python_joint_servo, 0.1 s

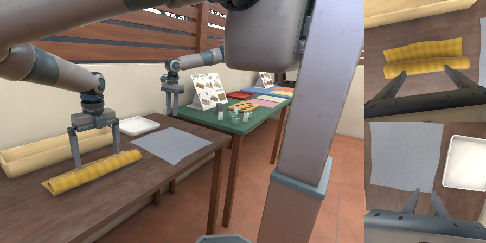R joints 66 34 -91 100 -113 79 -22, 563 -158 108, 0 1 -100, 100 0 0, 39. L joints 56 60 -91 115 60 -71 60, 452 336 71, 0 0 -100, -1 -100 0, 128. Torso joints 880. Base. Camera -155 619 430, 60 -73 -33, -76 -65 4
right.servo_j([1.148, 0.601, -1.586, 1.752, -1.964, 1.383, -0.379])
right.gripper.move(0.039)
left.servo_j([0.973, 1.046, -1.586, 2.014, 1.046, -1.234, 1.049])
left.gripper.move(0.128)
torso.move(0.880)
base.move(0.000, 0.000, 0.000)

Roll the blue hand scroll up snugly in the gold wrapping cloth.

right.servo_j([1.148, 0.600, -1.586, 1.749, -1.964, 1.382, -0.381])
left.servo_j([0.950, 1.063, -1.590, 2.052, 1.020, -1.231, 1.075])
